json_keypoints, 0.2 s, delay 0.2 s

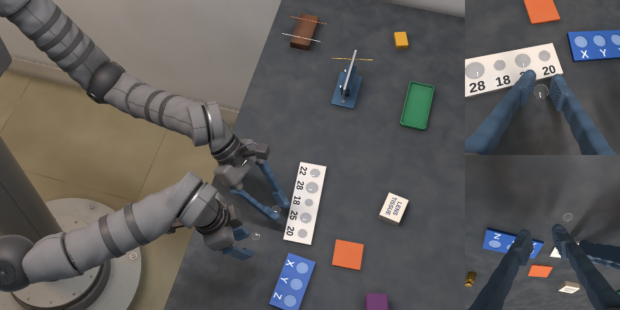R 694 17 887, 27 19 -94, -58 81 0, 27. L 722 135 851, 69 -15 -71, -21 -98 0, 19. Camera 965 -454 2169, -25 44 -86, 91 42 -5
{"right": {"points": [662.7, -5.7, 999.9, 708.2, -1.6, 886.5, 680.7, 36.5, 886.6]}, "left": {"points": [638.7, 152.8, 935.5, 717.5, 115.6, 850.6, 725.6, 153.8, 850.5]}}

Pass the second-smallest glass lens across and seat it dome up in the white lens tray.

{"right": {"points": [662.4, -5.3, 999.4, 708.2, -1.3, 886.0, 680.7, 36.8, 886.0]}, "left": {"points": [646.0, 151.1, 934.1, 725.2, 115.7, 849.2, 732.8, 151.1, 849.3]}}
